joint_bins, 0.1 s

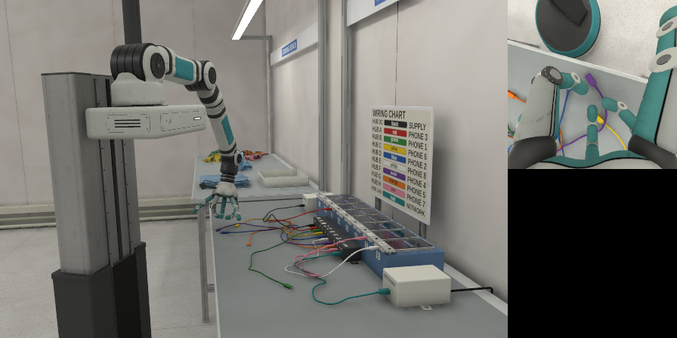R joints -86 85 62 6 52 9, 78 532 895, -10 -31 -94, 29 90 -33, 30, tips 0 -23 132, 113 -37 129, 14 18 132, -14 19 133, -112 -37 129. Torso joints 994. Base. Camera 677 -1050 1366, -27 95 -16, 96 27 -3

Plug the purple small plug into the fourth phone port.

128 132 127 128 126 127 49 128 128 128 128 128 128 128 128 128 128 128 128 128 128 128 128 128 128 128
